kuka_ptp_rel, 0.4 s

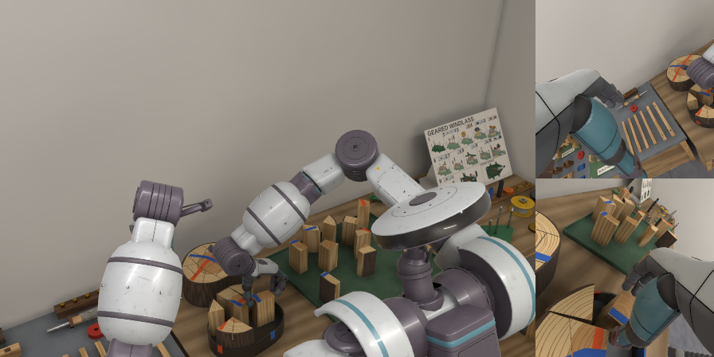R joints 136 -3 -121 96 105 -96 172, 604 109 112, 0 -2 -100, 11 -99 2, 72, tips 21 12 153, 30 104 155, 6 104 155. L joints 107 94 -31 122 100 -101 31, 434 477 516, 0 0 -100, -100 0 0, 119, tips 21 14 152, 30 -130 154, 6 -130 154. Torso joints 460. Base. Camera -607 812 1368, 73 -44 -52, -52 -85 -1

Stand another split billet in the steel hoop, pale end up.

R: PTP_REL {A1 0.00, A2 -0.09, A3 -0.03, A4 -0.15, A5 0.04, A6 -0.02, A7 -0.09}
R: GRIP(69.9)
R: SET_thumb({thumb_x -0.1, thumb_y 2.7, thumb_z 0.0})
R: SET_index({index_x 0.0, index_y -1.5, index_z 0.0})
R: SET_middle({middle_x -0.1, middle_y -2.9, middle_z 0.0})
L: PTP_REL {A1 -0.04, A2 0.03, A3 -0.06, A4 -0.11, A5 -0.03, A6 0.08, A7 -0.11}
